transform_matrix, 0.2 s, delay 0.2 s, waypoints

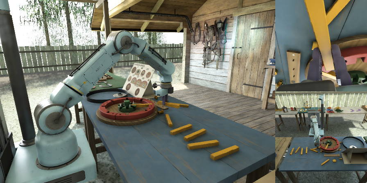R 653 108 96, 1 0 -100, -91 -42 -1, 17. Base. Camera 96 -670 413, 42 87 -25, 90 -44 -3
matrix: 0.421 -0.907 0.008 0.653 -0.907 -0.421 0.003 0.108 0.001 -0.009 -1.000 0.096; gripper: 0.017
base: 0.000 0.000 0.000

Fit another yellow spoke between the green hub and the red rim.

matrix: 0.448 -0.894 0.000 0.577 -0.894 -0.448 -0.007 0.178 0.006 0.003 -1.000 0.106; gripper: 0.000
base: 0.000 0.000 0.001
